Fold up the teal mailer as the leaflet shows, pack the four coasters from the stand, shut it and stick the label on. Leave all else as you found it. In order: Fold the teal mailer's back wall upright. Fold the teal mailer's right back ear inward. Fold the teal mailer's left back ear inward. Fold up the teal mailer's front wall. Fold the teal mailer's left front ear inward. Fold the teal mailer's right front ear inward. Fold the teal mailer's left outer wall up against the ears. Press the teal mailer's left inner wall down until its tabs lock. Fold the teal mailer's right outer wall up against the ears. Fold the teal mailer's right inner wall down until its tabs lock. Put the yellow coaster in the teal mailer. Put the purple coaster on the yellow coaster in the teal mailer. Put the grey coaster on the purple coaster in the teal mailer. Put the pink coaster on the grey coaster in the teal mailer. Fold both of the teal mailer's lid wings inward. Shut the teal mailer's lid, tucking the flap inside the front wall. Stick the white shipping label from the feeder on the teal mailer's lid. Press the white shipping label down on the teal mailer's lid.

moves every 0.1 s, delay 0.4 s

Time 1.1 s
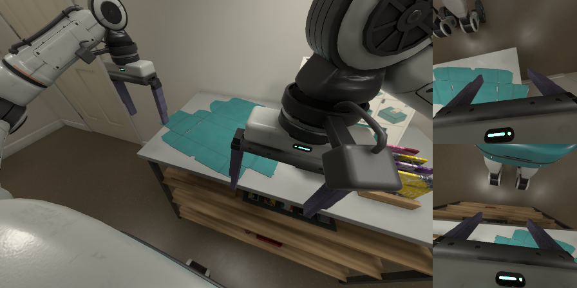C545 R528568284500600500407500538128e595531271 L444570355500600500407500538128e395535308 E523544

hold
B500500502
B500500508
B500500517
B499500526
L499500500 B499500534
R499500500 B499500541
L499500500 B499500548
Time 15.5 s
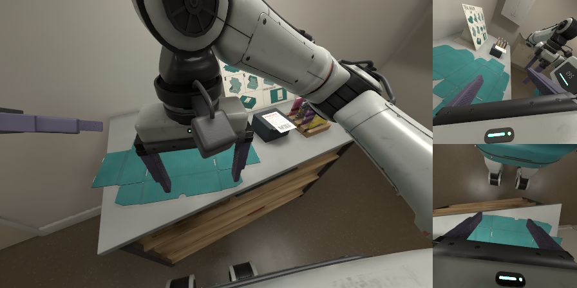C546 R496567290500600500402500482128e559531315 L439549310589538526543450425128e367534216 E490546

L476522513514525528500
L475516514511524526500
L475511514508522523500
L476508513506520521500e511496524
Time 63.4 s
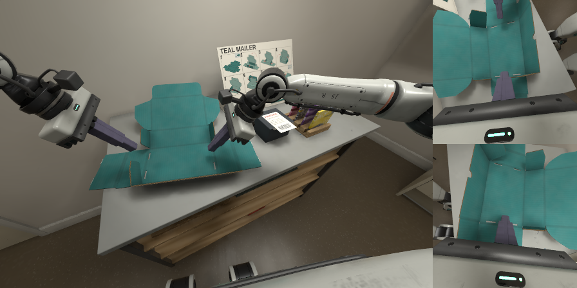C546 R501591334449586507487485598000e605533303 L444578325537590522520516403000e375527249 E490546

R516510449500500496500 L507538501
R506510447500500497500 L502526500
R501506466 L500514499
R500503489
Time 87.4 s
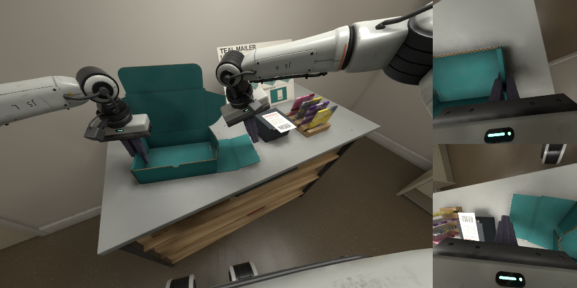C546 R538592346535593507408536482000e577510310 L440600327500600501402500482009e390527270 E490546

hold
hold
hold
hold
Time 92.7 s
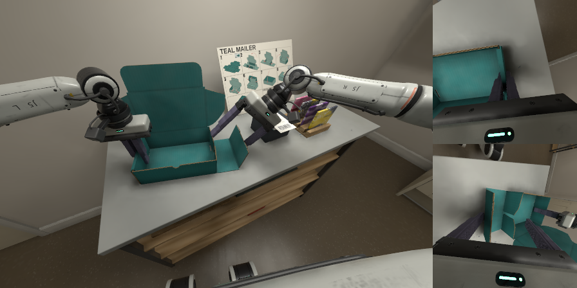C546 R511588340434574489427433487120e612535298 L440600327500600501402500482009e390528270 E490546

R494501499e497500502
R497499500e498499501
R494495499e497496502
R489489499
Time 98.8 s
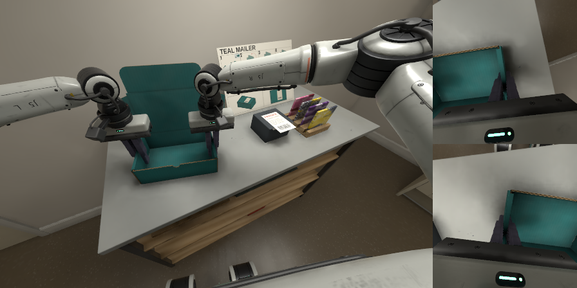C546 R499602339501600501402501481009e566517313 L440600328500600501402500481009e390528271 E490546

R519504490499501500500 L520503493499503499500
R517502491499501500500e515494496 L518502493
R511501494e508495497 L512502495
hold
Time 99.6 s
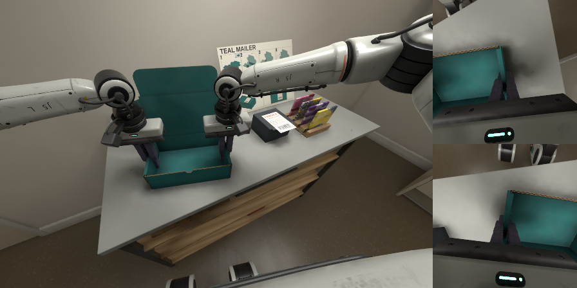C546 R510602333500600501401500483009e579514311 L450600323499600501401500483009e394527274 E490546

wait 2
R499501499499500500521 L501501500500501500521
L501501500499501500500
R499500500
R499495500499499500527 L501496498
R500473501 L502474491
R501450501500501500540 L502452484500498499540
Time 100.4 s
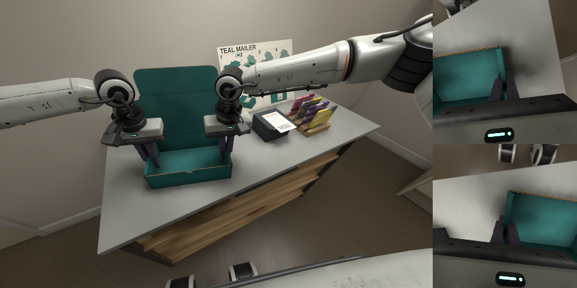C546 R510601333500600501401500483009e579513310 L450600323500600501401500483009e394527274 E490546

R505445500501509501540 L502450482498492497540
R510453500502520502540e515476485 L501461485495486495529
R517468500503534504540e523478482 L501479491493479492500
R523480498504544505540 L501493495492475489500
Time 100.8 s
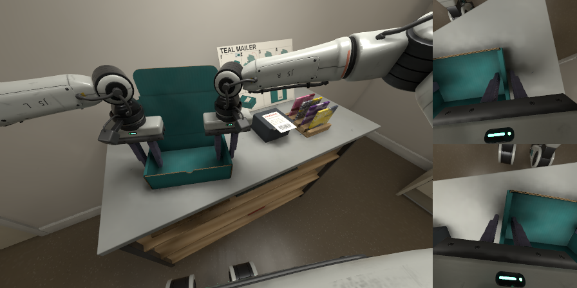C546 R510597333500600500402500483036e579512309 L451595321500600500401500484030e394525273 E490546

R525486498505548506540 L501500497492473488500
R526487499505549506500 L501501498492473489500e487505487
R527487500504549506500 L501500498492473489500
R532487503504549507500e525490477 L501500499492474489500
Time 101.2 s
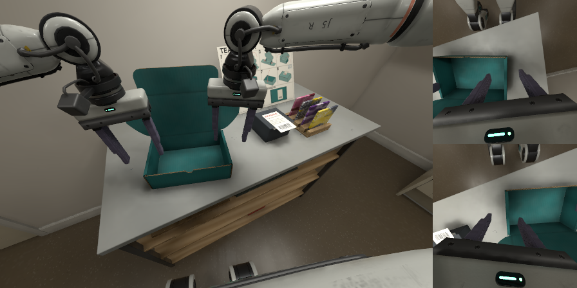C546 R514576333496600504401496512084e586501303 L452578315508600496407506464080e390519269 E490546

R541490512503545509500e533499475 L501500499492474488500
R549494521501539511500e538512476 L501500499492473488500
R553498527500533512500e539521477 L501499500492473489500
R554499529500529512500e536526478 L501499500492474489500
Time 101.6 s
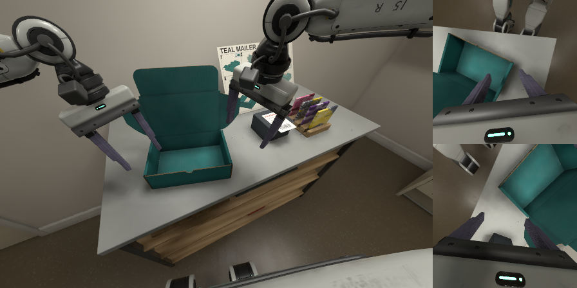C546 R525570333494599515435484575116e599497294 L452578314528596492431514429080e385522263 E490546

R554499530500527512500e532533482 L500499500492474489500
R554499531501526512500e526530483 L500500501492474489500
R555499531501526511500 L500503504493476489500
R554499531501527511500 L501508506494480491500
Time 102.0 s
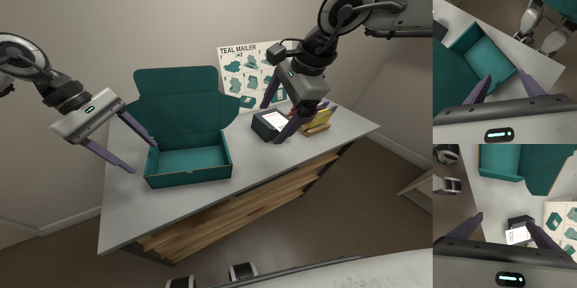C546 R545567341489597522493477597124e615501284 L453578314547588496468513406080e378526255 E490546

R554499531500527512500 L501514510496488495500
R555499532501526512500 L502518512
R555499532501526511500 L502512508
R554500531501527511500e501503499
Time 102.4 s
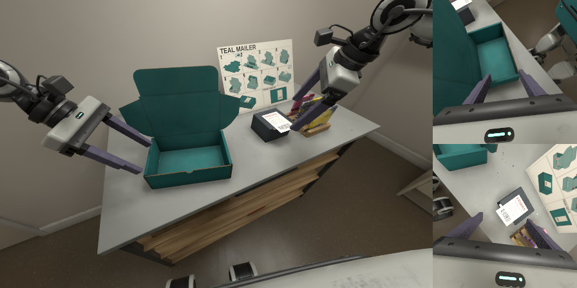C546 R569567354481594529536480591124e627513276 L453578315561579507507504400080e373530245 E490546

R548507529501524510500e500505502 L499506501
R540514524501520508500e500509505
R524512514501512505500
R507504506
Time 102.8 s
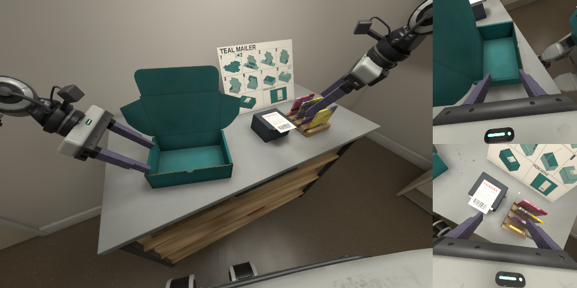C546 R593566368477590537572490569124e630519273 L454583319564576511518500402080e373532246 E490546

hold
hold
L499506501500500501500
hold
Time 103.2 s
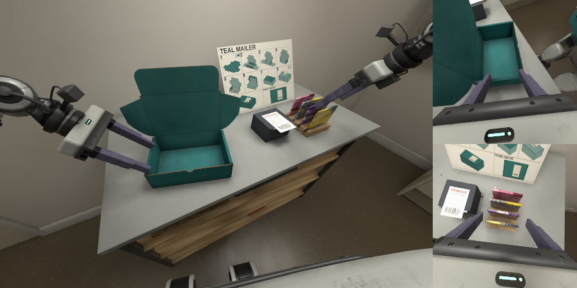C546 R610570378477587544589501545124e630522274 L454582319564576511518500402080e373532246 E490546

hold
R499500501
hold
hold
R500504490499502500500
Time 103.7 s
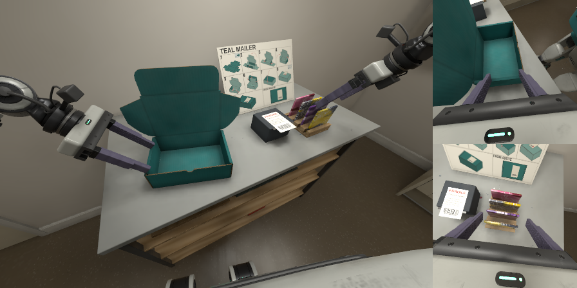C546 R610570378477586545589500545124e631522274 L454582319564576511518500402080e373532246 E490546

R500508482499503500500
R498514491500502500500
R496518504500501500479
R497514507
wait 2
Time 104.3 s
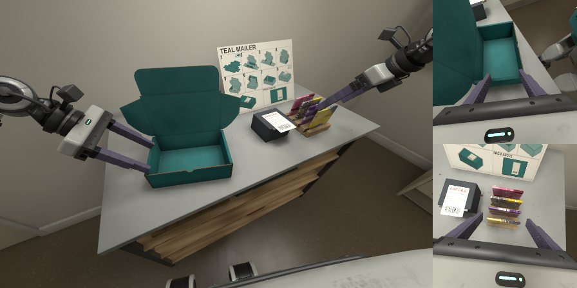C546 R610571374478587545590500543124e633524270 L454582319564576511518500402080e373532246 E490546

R499497500
R499480500
R499461499500500500495
R497449494
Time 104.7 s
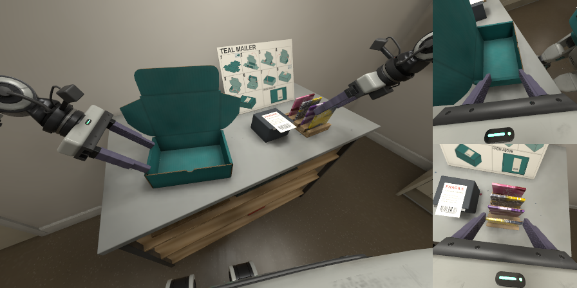C546 R609576375479587545591500542108e633525271 L454582319564576511518500402080e373532246 E490546

R491449488
R473467483500502500500
R453487479500503500500e503496491
R444498477500503500500
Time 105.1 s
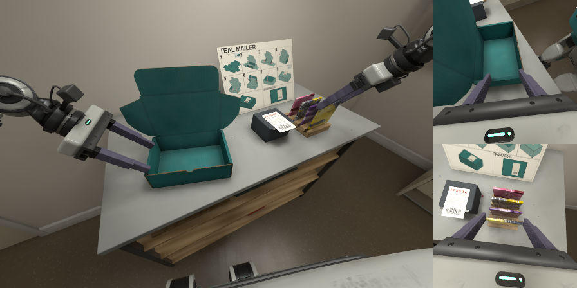C546 R609568375479587545591500542108e632523271 L454582319564576511518500402080e373532246 E490546

R442500476499503500500
R441502476499503501500
R441502476499503501500
R441502477499503501500e489481511
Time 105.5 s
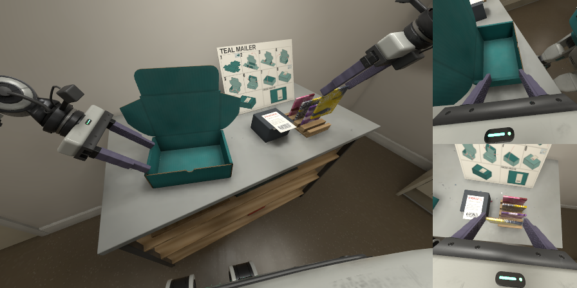C546 R598553367481587546592500539108e632520269 L454582319564576511518500402080e373532246 E490546

R441502477500503500500e485476514
R441502477500503500500e481474517
R442502477499503501500e475472520
R442501477499503501500e469469521
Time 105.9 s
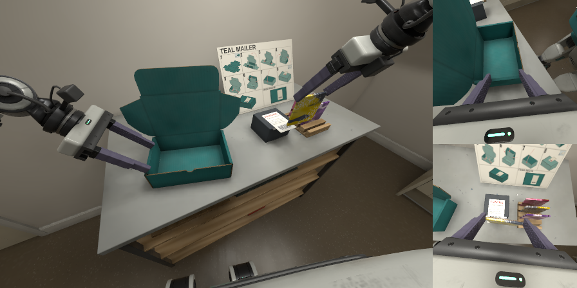C546 R573554356483587547594500534108e631517270 L454582319564576511518500402080e373532246 E490546

R441500477500503500500e463468522
R441500478500503500500e457467521
R441501478500503501500e452469519
R442500478500503501500e448472517
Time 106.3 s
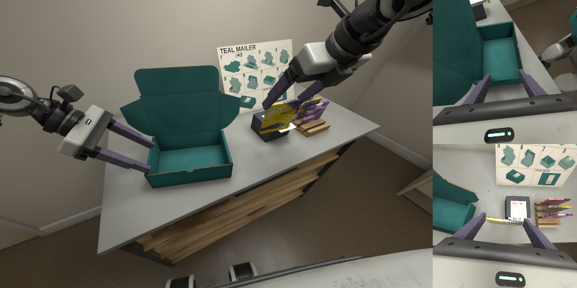C546 R547554346486587548596500529108e622505278 L454582319564576511518500402080e373532246 E490546

R442500478499503501500e443475513
R441501478499503501500
R441501478500503501500
R442500477500503500500
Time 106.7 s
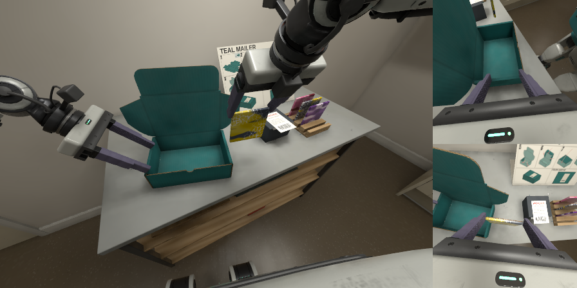C546 R522554335488587549597499524108e603491287 L454582319564576511518500402080e373532246 E490546

R446500479500502500500
R466500487500501501500
R489500497
hold
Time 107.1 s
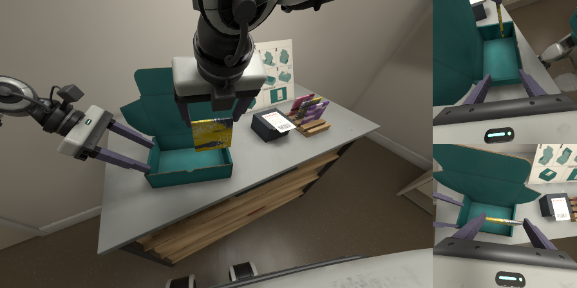C546 R497555325491587549598500519108e576481291 L454582319564576511518500402080e373532246 E490546

hold
hold
hold
hold
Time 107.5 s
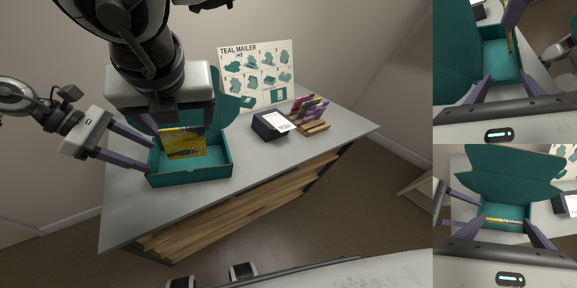C546 R482555319492587549599500516108e560479291 L454582319564576511518500402080e373532246 E490546

R501500501
hold
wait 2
R499518501e495501501
R499536501
